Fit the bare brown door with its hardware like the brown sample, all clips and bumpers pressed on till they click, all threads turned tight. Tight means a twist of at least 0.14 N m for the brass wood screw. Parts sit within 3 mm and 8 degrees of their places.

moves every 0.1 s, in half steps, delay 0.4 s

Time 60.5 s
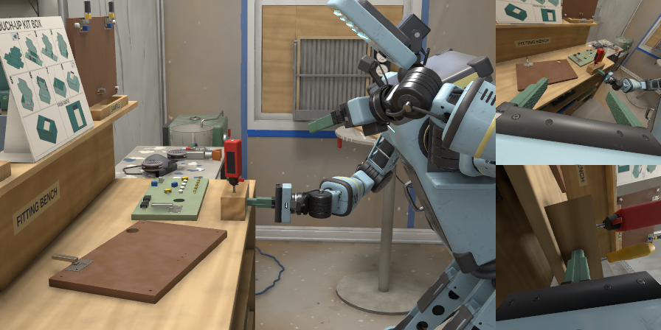C514 R499641706400498507502400499000e605634759 L542557566443540572578500562110e640565503

R532496498
R552490496
R563484496
R560482497
R537488498
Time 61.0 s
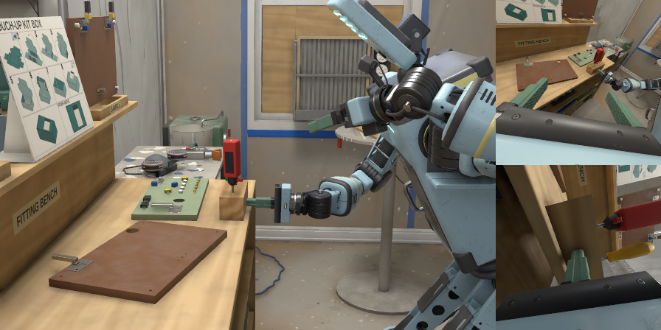C514 R499641706400498507502400499000e605633760 L542558566443540572578500562110e640566503

hold
R500500500
hold
hold
R500498513496504499500e497492508
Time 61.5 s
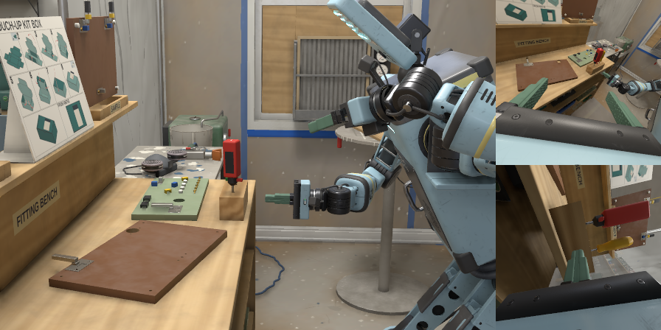C514 R513638705400499507501400499000e614631763 L542557566443540572578500562110e640566503

R500496532491508497500
R499494554483514494500
R500494574478520490500
R501492585476522490500
R500492589474524489500e508464534
R500492589474524489500e504460533
